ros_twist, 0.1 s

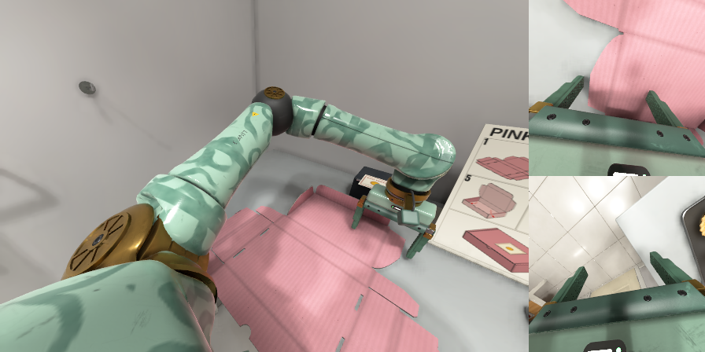R 572 -400 94, 0 0 -100, 0 100 0, 110. L 586 224 24, 0 2 -100, -36 93 2, 109. Base. Head 65 31. Camera 206 81 368, 37 78 -51, 90 -43 0

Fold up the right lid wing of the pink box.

right_twist: {linear: {x: 0.000, y: 0.000, z: 0.000}, angular: {x: 0.00, y: 0.00, z: 0.00}}
right_gripper: {position: 0.110}
left_twist: {linear: {x: -0.002, y: 0.003, z: -0.032}, angular: {x: 0.00, y: 0.00, z: 0.00}}
left_gripper: {position: 0.109}
cmd_vel: {linear: {x: 0.000, y: 0.000}, angular: {z: 0.00}}
head: {pan: 0.00, tilt: 0.00}
